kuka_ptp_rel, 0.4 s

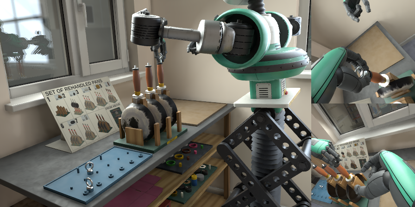R joints 76 105 -71 137 131 -25 32, 389 -182 384, 2 88 -47, 100 -2 0, 21, tips 14 22 125, 15 72 126, 6 43 74, -10 40 66, -22 39 59. L joints 105 37 -87 93 119 -67 -36, 469 13 361, 2 -1 -100, -1 100 -1, 12, tips 17 -34 123, 24 -60 124, 5 -62 125, -10 -43 56, -22 -42 51. Torso joints 288. Base. Camera -275 1145 490, 55 -80 -25, -83 -56 -6

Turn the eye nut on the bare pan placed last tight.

R: PTP_REL {A1 0.00, A2 0.10, A3 -0.04, A4 0.13, A5 0.01, A6 0.07, A7 -0.03}
L: PTP_REL {A1 -2.86, A2 -16.19, A3 3.57, A4 -23.91, A5 7.96, A6 -28.92, A7 -43.39}
L: GRIP(0.0)
L: SET_thumb({thumb_x 0.6, thumb_y 8.2, thumb_z 3.7})
L: SET_index({index_x 0.6, index_y -2.8, index_z 1.2})
L: SET_middle({middle_x 0.3, middle_y -4.0, middle_z 1.9})
